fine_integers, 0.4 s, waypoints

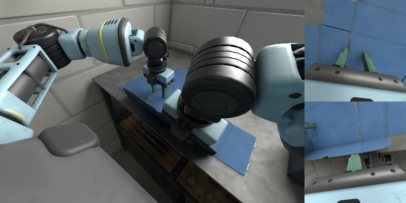R 394 91 62, 21 15 -97, -8 -98 -17, 0. L 540 261 16, 16 -1 -99, -10 -100 0, 44. Base. Head 37 44. Camera 210 49 342, 57 43 -70, 61 -80 0
39431,9083,6190,-29611,1419,-3121,0,54045,26100,1607,31226,-1539,2492,4402,0,0,0,6508,7738

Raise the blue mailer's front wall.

44379,8597,4981,-29638,1586,-2198,11,53847,26226,-74,31265,-1712,2165,4411,-8,-2,-1,6508,7738
